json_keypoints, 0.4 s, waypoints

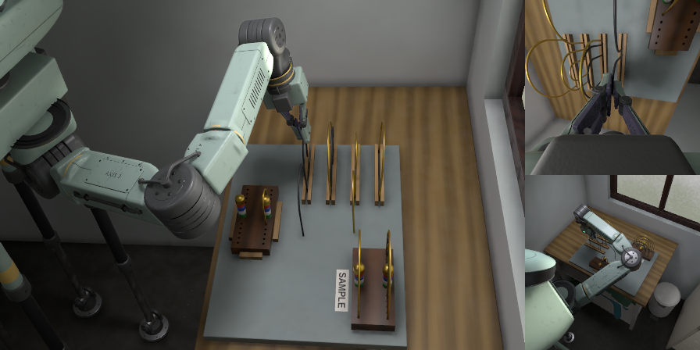R 600 319 160, 23 8 -97, -91 -32 -24, 2. Base. Camera 1046 -574 1126, -36 57 -74, 90 43 -10
{"arm": {"points": [572.6, 309.3, 276.9, 610.1, 322.8, 163.2, 589.7, 315.6, 157.8]}, "base": [0.0, 0.0, 0.000]}

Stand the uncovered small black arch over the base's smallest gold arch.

{"arm": {"points": [563.2, 238.2, 305.4, 600.3, 251.2, 191.6, 582.0, 244.7, 186.7]}, "base": [0.0, -0.3, 0.000]}
